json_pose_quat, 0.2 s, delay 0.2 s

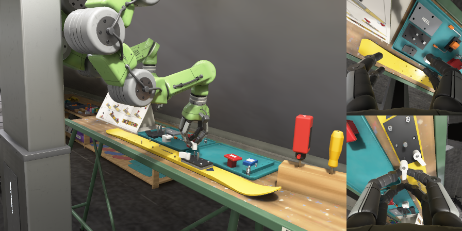R 401 -106 939, 7 20 -98, -94 34 0, 5, tips 19 -10 146, 18 11 146, -18 5 145, -18 -6 145. L 469 251 1010, 0 0 -100, 49 -87 0, 94, tips 18 55 147, 18 -55 147, -18 -55 147, -18 55 147. Base. Camera -359 -856 1249, 65 73 -20, 75 -66 4
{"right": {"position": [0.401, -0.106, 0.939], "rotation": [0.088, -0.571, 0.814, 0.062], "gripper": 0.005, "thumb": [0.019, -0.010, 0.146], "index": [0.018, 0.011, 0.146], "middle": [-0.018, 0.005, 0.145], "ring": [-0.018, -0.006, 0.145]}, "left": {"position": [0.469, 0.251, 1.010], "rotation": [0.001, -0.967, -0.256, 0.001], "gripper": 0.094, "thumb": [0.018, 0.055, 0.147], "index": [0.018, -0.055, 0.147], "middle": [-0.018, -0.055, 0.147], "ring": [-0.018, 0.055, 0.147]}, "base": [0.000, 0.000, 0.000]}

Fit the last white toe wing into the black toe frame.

{"right": {"position": [0.401, -0.107, 0.936], "rotation": [0.083, -0.570, 0.815, 0.060], "gripper": 0.000, "thumb": [0.019, 0.001, 0.141], "index": [0.018, -0.004, 0.139], "middle": [-0.018, -0.008, 0.138], "ring": [-0.018, 0.008, 0.138]}, "left": {"thumb": [0.018, 0.055, 0.146]}}
